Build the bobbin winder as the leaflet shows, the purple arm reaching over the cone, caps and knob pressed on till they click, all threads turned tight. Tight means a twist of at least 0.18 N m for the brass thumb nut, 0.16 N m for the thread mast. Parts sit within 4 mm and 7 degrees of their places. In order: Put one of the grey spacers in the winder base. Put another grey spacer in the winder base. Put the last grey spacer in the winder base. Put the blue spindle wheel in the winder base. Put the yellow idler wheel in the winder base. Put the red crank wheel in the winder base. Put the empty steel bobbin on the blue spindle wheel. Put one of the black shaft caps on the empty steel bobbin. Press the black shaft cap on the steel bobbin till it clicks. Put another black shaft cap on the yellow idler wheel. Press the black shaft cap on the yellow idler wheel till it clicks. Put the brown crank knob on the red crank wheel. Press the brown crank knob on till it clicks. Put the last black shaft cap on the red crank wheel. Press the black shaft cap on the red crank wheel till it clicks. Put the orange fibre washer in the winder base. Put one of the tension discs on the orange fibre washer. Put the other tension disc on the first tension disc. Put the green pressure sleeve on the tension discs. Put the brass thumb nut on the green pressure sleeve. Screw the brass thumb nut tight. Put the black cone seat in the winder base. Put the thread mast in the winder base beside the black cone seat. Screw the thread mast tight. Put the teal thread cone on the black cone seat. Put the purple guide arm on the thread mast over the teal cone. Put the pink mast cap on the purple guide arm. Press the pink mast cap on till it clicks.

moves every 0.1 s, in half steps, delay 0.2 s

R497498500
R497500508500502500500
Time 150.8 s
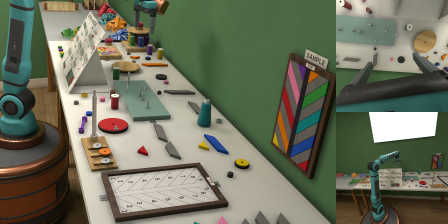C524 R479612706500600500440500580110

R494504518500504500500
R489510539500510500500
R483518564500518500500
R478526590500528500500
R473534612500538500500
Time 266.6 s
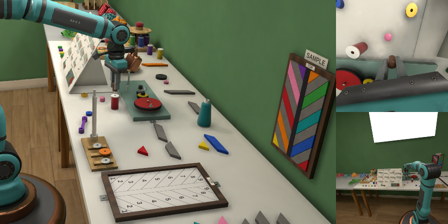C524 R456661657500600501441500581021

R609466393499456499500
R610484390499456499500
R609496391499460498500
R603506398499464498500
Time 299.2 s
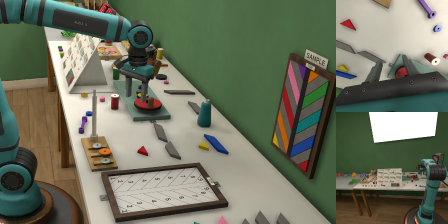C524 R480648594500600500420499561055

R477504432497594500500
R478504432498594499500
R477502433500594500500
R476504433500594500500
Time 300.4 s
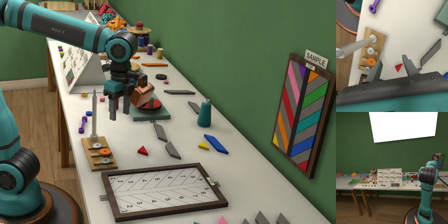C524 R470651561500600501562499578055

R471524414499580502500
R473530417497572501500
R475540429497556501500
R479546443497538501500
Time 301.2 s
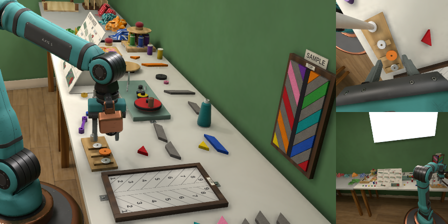C524 R462661539500600501598500520055

hold
R498498500
hold
hold
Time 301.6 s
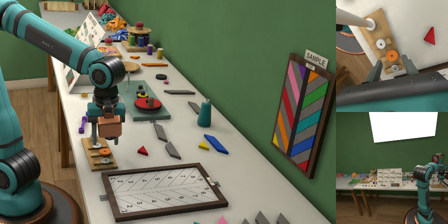C524 R462663538500600500598500519055

R498504500
R498510500
R498520500
R498526500
R498530500
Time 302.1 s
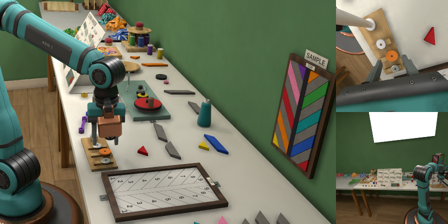C524 R462664538500600500598500519055

R498530500
R498524500
R498518500
hold
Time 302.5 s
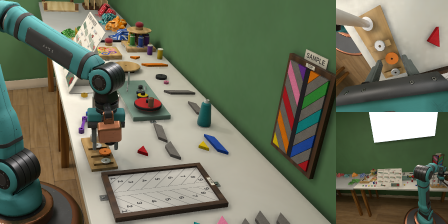C524 R462669538500600500598500519055

hold
hold
R498498500500502498460
R498498500500502498460
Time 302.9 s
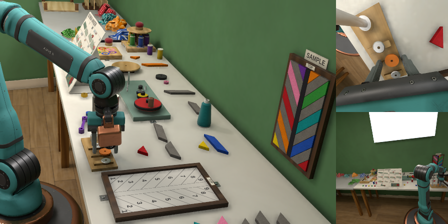C524 R462671538500600500598500519055

R498498500500500498460
R498498500500500500490
R498498500500500500490
R498498500500500500490
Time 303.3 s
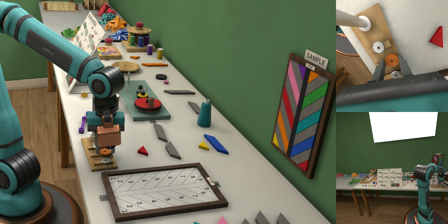C524 R462671538501600500598499519036

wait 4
R498486500
R498468500
R498436502500502500500
R500408508500504500500
R507380530500508500500
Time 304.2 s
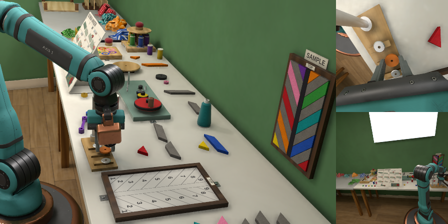C524 R462669538500600500598500519036

R514368555500510500500
R525380592500514500500
R534404621502516500500
R541440645502518500500
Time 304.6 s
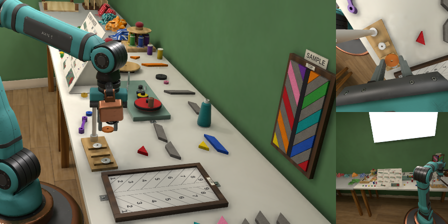C524 R464650543501600499599500514036

R545466656502518500500
R546490663502518500500
R544504665504520500500
R540514668504522500500
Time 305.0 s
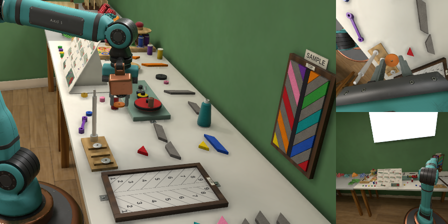C524 R470640566500600499600500505036

R534516668504522500500
R526518669502522500500
R517518669502522500500
R506520670502522500500
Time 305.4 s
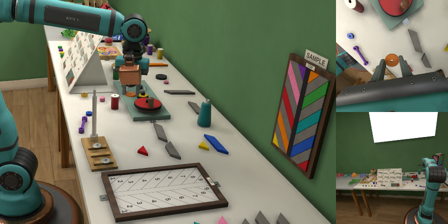C524 R477642592500600499600500493036

R498520671502520500500
R485520672504520499500
R476520671504518499500
R465520668504518499500
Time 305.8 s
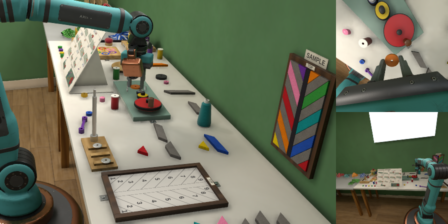C524 R479645620500600499598500481036

R459522666502516500500
R456524658502514501500
R457528648502512501500
R463530624
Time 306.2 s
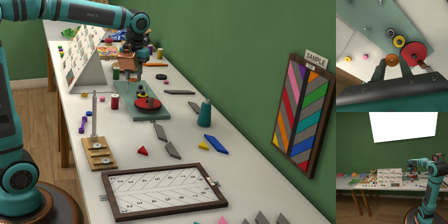C524 R474648646501600499596499471036

R471534598
R480530566
R488528540
R493518517
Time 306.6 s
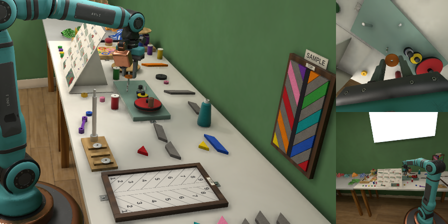C524 R468653666500600500595500467036

R496508506500500500500
hold
hold
hold
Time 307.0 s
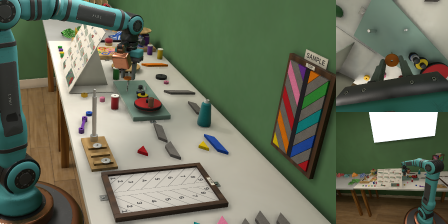C524 R467656670500600500595500467036

R497506499
R497512499
R497520499
R499520498
R499520498
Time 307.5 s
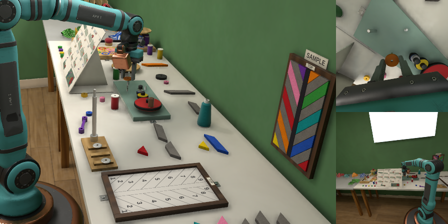C524 R467657670500600500595500467036

R499522498
R497530499
R497540499
R497542499
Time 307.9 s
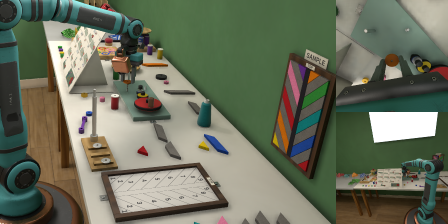C524 R467661670500600500595500467036

R500540500
R500530500
R499522498
R499512498
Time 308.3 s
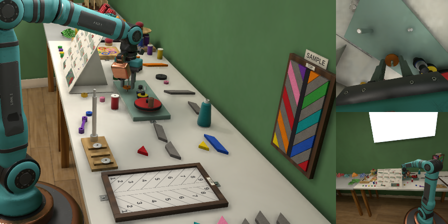C524 R467667670500600500595500467036

R499508498
hold
hold
R497500499
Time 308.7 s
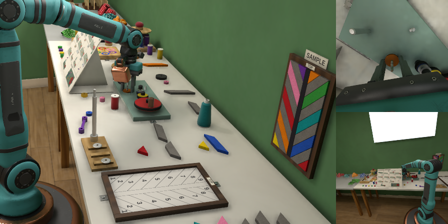C524 R467671670500600500595500467036

hold
hold
R497500499500500500510
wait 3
R499492498
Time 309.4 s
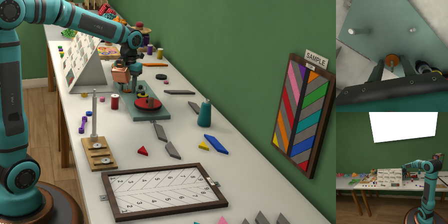C524 R467671670500600500595500467046

R499480498
R499454498
R499422498
R503398484
R509388459
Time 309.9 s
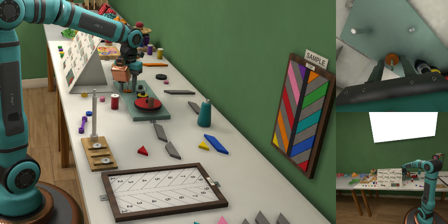C524 R467669670500600500595500467046

R519400421500498500500
R530424384
R539454354500496500500
R542478338
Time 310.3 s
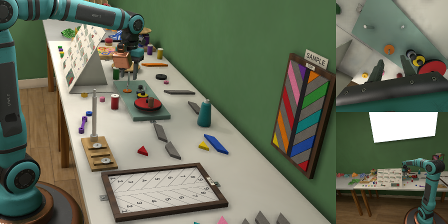C524 R468652665500600500595500468046

R541494332500496500500
R537502330498496501500
R531508330497494499500
R525508326
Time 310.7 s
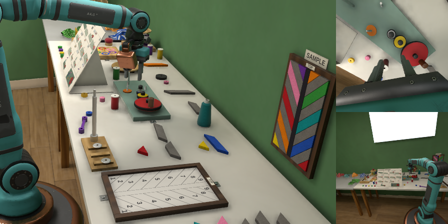C524 R475647641500600501595500469046

R516510326498494499500
R507508325
R495510326498494499500
R488510325
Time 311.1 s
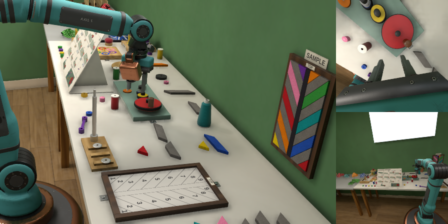C524 R480648614500600501596500472046

R479508325498494499500
R473508327
R466508329498494501500
R461508328
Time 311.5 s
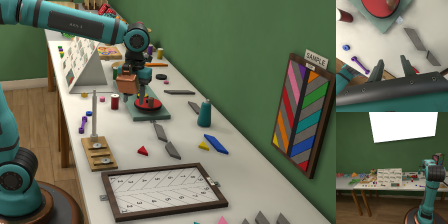C524 R479649586500600501597500475046

R456510330496496501500
R454514330496496501500
R456520336
R459530347
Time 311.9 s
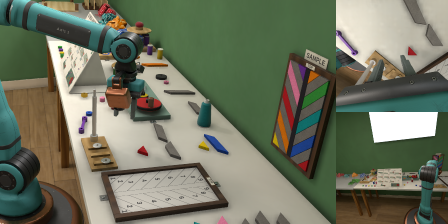C524 R473651559500600502597500478046

R465540368498498500500
R472550398
R479550431
R487546460
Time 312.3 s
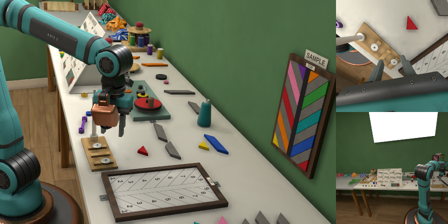C524 R467655534500600501598500479046

R494532481
hold
hold
hold
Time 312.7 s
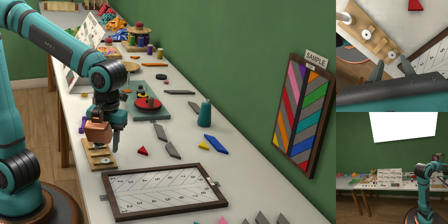C524 R465662525500600501598500479046

hold
R496504501
R496512501500500498500
R498522500498498498500
R498528500
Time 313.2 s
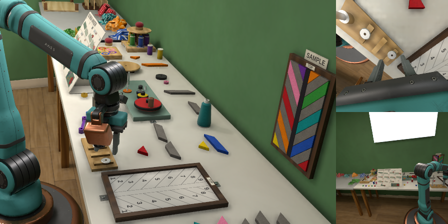C524 R465663525500600500598500480046

R500532500
R498530500
R498526500
R498518500
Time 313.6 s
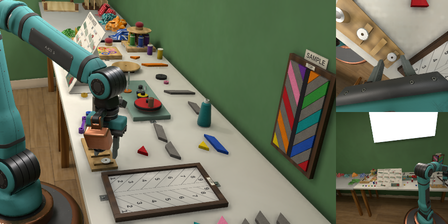C524 R464667525500600499598500480046

hold
hold
hold
R498498500500500500460
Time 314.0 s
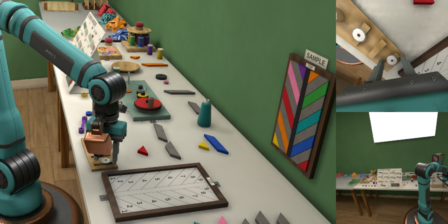C524 R465671525500600499598500480046

R498498500500500500460
R498498500500500500468
hold
hold
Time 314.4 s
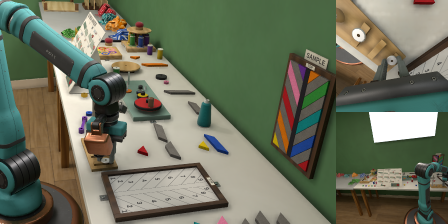C524 R465671525500600499598500480027

hold
R498486498
R498468500
R500438510
R503416526
R513410565500502498500
R523418606
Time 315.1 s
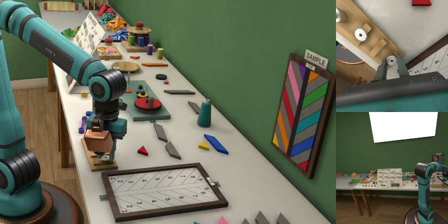C524 R465668525500600499598500480027

R532442640502504500500
R539460659502504500500
R541480665
R541492669502504500500
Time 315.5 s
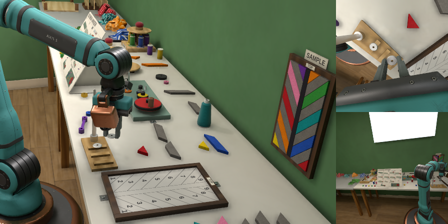C524 R468654539500600498598499479027

R538498670504506499500
R535500673504506499500
R529500674504506499500
R521498676
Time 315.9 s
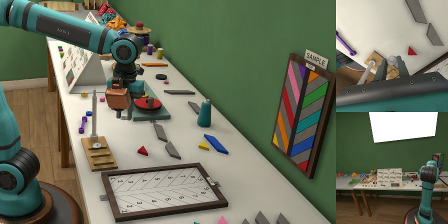C524 R475652566500600498597499477027

R514498676502506500500
R505500677
R497500675502506501500
R489500675
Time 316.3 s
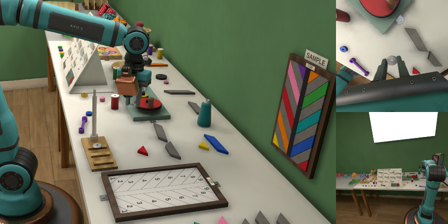C524 R479652594501600498597499474027

R477500675504506501500
R470502674
R460500673502504499500
R456502669502504499500
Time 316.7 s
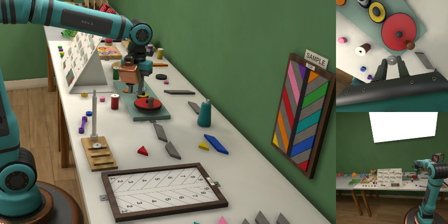C524 R478652622500600498596499471027

R455504661
R458510650503504501500
R462514628
R469520603
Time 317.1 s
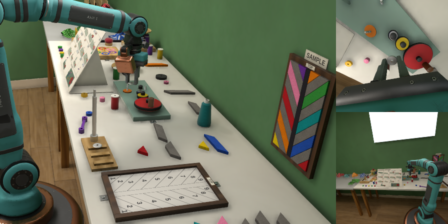C524 R472652649501600498595498468027

R480522570
R486522541
R494516519
hold
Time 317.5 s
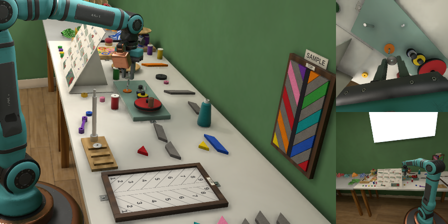C524 R467655667501600499595499467027

hold
hold
hold
R503500497
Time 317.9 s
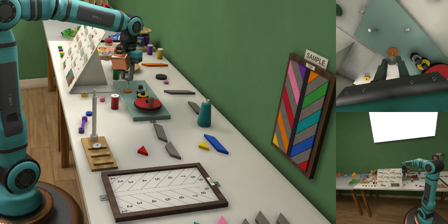C524 R466657670500600499595500467027

R506504498502500499500
hold
R502504499
R499506498
R499512498
